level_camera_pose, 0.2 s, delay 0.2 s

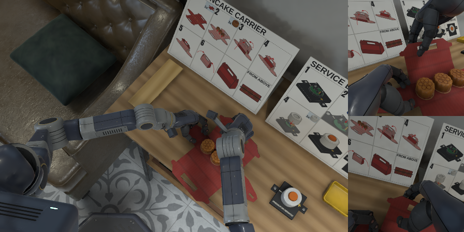R 196 1196 443, -23 94 25, 77 2 64, 38, tips 15 21 124, 24 73 126, 6 73 125, -10 40 66, -21 39 60. L 99 1272 437, 43 83 -36, -75 11 -65, 32, tips 15 -23 124, 24 -70 125, 7 -71 125, -10 -40 66, -22 -40 60. Base. Camera 1291, 1 93 37, 100 -1 0
R549799361477594525577502564038t500500500i500500500m500500500r500500500l500500500 L525818359543583464425511435032t500500500i500500500m500500500r500500500l500500500 B500500500

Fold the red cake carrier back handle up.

R542795355487593533576488564031t500505500i500500499m500496500r500500501l500500501 L525820359543583465425511435036t492503500
